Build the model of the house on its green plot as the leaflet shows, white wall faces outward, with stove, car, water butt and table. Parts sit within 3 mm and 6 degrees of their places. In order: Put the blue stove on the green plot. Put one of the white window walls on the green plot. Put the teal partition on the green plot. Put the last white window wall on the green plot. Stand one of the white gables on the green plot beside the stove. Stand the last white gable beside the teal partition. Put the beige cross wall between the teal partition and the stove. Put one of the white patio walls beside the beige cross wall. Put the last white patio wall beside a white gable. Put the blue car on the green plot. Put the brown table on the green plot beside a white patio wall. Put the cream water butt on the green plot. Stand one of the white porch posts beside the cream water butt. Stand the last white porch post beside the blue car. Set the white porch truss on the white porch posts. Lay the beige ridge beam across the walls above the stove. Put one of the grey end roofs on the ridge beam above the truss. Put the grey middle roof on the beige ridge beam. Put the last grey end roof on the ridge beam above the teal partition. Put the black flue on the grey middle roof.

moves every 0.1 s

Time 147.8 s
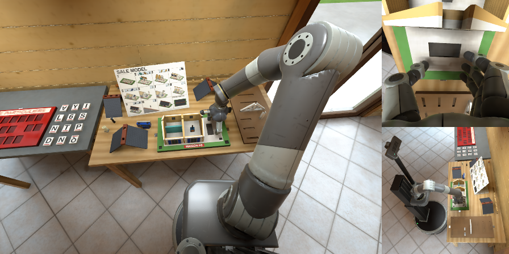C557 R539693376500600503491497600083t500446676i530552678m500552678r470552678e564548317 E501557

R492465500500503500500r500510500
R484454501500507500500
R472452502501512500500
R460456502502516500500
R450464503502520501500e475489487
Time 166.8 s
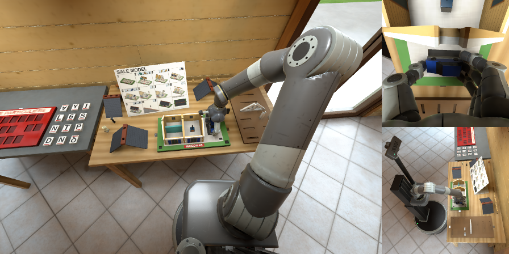C557 R536696376495600502492498600081t500444676i530542678m500548678r470542678e569551319 E501557

R491501499
R494501499500500502500
R497502500500500502500
R500504500
R502503500
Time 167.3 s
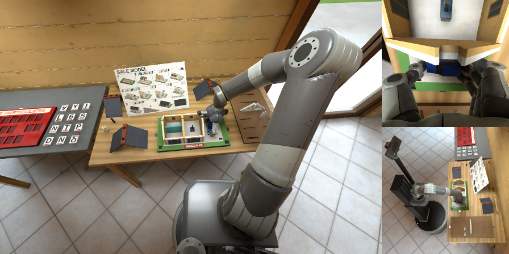C557 R532698376490599502492497600081t500444676i530542678m500548678r470542678e570553320 E501557

R502501500
R501502500500500497500
R499503500501500494500
R496504500501500493500
R497504499501500493500e482499505
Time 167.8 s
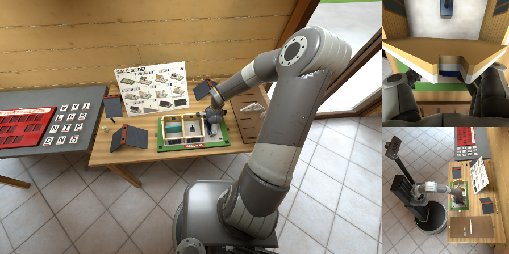C557 R533699376497600503491497600081t500444676i530542678m500548678r470542678e564552322 E501557

R498503499e491501504
R499502500500500499500e496501502
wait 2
Rm500497500
Rt500501500m500499500
R500501499t500499500i500501500m500501500r500501500
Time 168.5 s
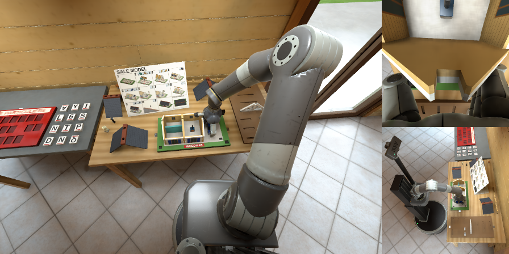C557 R532699376500600502491498600081t500444676i530542678m500548678r470542678e562552323 E501557

R500500499t500497500i500502500m500502500r500503500
R500496500t500496500i500504500m500503500r500504500
R500491500t500495500i500505500m500504500r500505500
R500483500t500492500i500516500m500509500r500516500
R500477500t500495500i500515500m500508500
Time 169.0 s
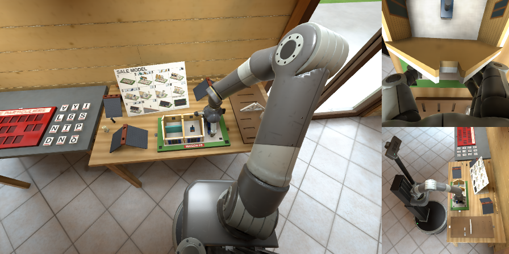C557 R532697376500600503491497600089t500440676i530546678m500552678r470546678e562549319 E501557

R500481500t500499501
R500488499t500501500
R500495500t500502500
hold
hold
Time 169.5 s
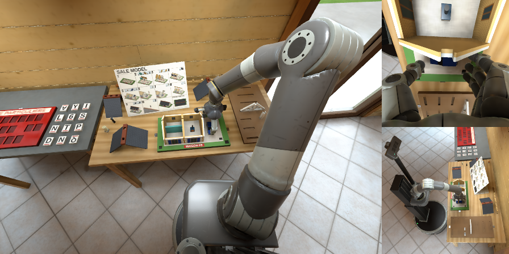C557 R532689376500600503491497600097t500438676i530559678m500559678r470559678e562546316 E501557

hold
R500492500
R500482500
R500469500
R500458500
